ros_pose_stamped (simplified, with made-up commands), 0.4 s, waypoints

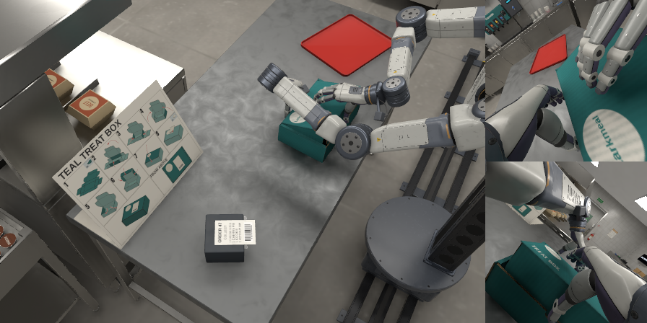R 488 147 958, 39 8 -92, 90 19 40, 96, tips 14 -18 119, 21 106 124, 4 107 125, -13 107 122, -28 104 102. L 620 141 904, -14 1 -99, 0 100 1, 88, tips 15 5 125, 21 -98 126, 4 -98 125, -12 -98 122, -28 -98 105. Base. Camera 226 1114 2010, 31 -49 -81, -85 -53 0
right_pose: {position: {x: 0.4878, y: 0.1475, z: 0.9580}, orientation: {x: 0.617, y: 0.760, z: 0.159, w: 0.128}}
right_gripper: {position: 0.0960}
right_thumb: {thumb_x: 0.0139, thumb_y: -0.0181, thumb_z: 0.1195}
right_index: {index_x: 0.0211, index_y: 0.1059, index_z: 0.1237}
right_middle: {middle_x: 0.0044, middle_y: 0.1065, middle_z: 0.1251}
right_ring: {ring_x: -0.0125, ring_y: 0.1070, ring_z: 0.1218}
right_little: {little_x: -0.0278, little_y: 0.1040, little_z: 0.1024}
left_pose: {position: {x: 0.6200, y: 0.1413, z: 0.9044}, orientation: {x: -0.001, y: -0.998, z: -0.006, w: 0.070}}
left_gripper: {position: 0.0876}
left_thumb: {thumb_x: 0.0148, thumb_y: 0.0047, thumb_z: 0.1246}
left_index: {index_x: 0.0211, index_y: -0.0982, index_z: 0.1255}
left_middle: {middle_x: 0.0044, middle_y: -0.0977, middle_z: 0.1254}
left_ring: {ring_x: -0.0123, ring_y: -0.0982, ring_z: 0.1219}
left_little: {little_x: -0.0278, little_y: -0.0985, little_z: 0.1055}
base: {forward: 0.0000, left: 0.0000, turn_left: 0.000}

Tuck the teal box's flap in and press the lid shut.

right_pose: {position: {x: 0.4653, y: 0.1477, z: 0.9503}, orientation: {x: 0.625, y: 0.774, z: 0.079, w: 0.061}}
right_thumb: {thumb_x: 0.0148, thumb_y: -0.0125, thumb_z: 0.1227}
right_middle: {middle_x: 0.0044, middle_y: 0.1066, middle_z: 0.1251}
right_ring: {ring_x: -0.0125, ring_y: 0.1068, ring_z: 0.1219}
right_little: {little_x: -0.0278, little_y: 0.1042, little_z: 0.1025}
left_pose: {position: {x: 0.6194, y: 0.1414, z: 0.9043}, orientation: {x: -0.004, y: -0.998, z: -0.006, w: 0.070}}
left_gripper: {position: 0.0880}
left_thumb: {thumb_x: 0.0147, thumb_y: 0.0038, thumb_z: 0.1246}
left_index: {index_x: 0.0227, index_y: -0.0981, index_z: 0.1256}
left_middle: {middle_x: 0.0045, middle_y: -0.0970, middle_z: 0.1254}
left_ring: {ring_x: -0.0122, ring_y: -0.0984, ring_z: 0.1219}
left_little: {little_x: -0.0277, little_y: -0.0987, little_z: 0.1054}
